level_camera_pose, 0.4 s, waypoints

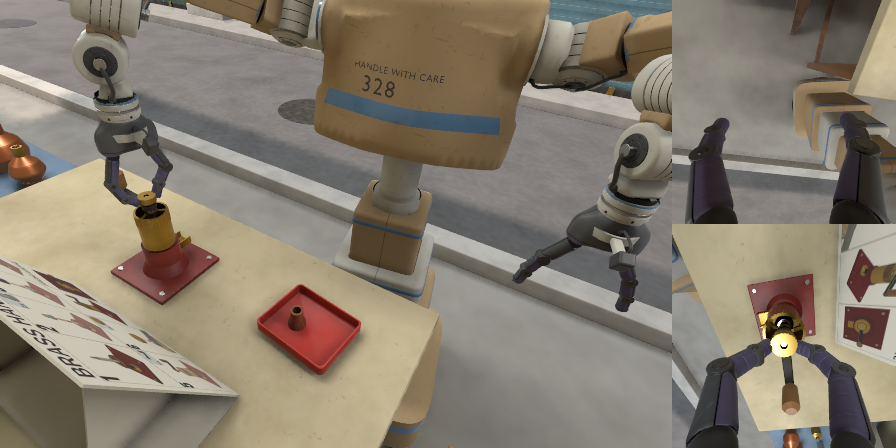R -318 391 562, 0 100 1, -67 1 -75, 21, tips 0 -19 145, 0 18 146. L 391 412 397, 0 100 0, -94 0 33, 126, tips 0 75 146, 0 -74 147. Base. Camera 1368, 4 61 79, 100 -6 0
R420598390500600501433501425021t500500500i500500500 L598603349500600500406500533126t500500500i500500500 B500500500

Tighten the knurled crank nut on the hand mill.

R421597390500600500433501425025t500496500i500503500
